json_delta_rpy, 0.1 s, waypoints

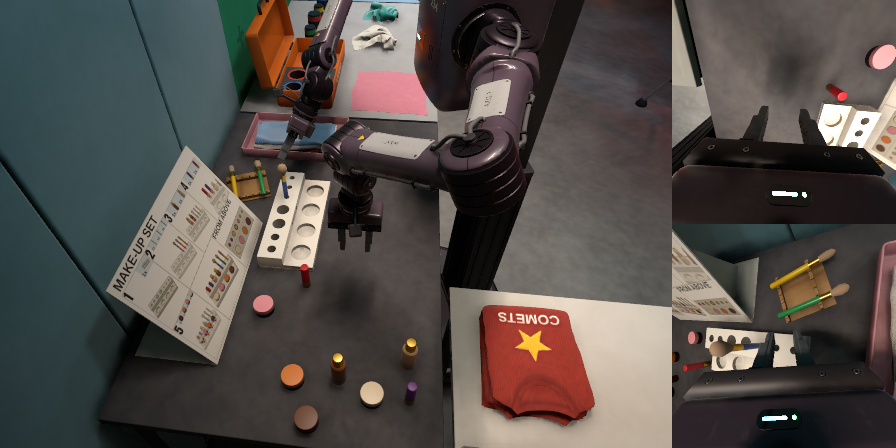R 474 -126 123, 55 28 -79, -8 -92 -38, 26. L 333 265 161, 0 0 -100, 97 -26 0, 44. Base. Camera 442 918 963, -7 -67 -74, -99 14 -3

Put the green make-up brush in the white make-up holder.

{"right": {"position": {"x": 9.2, "y": -21.7, "z": 2.9}, "rotation": {"roll": 5.2, "pitch": 9.1, "yaw": -7.6}}, "left": {"position": {"x": 0.5, "y": 0.6, "z": -0.4}, "rotation": {"roll": 0.0, "pitch": 0.0, "yaw": -0.5}}, "base": {"forward": -0.1, "left": 0.1, "turn_left": 0.0}}
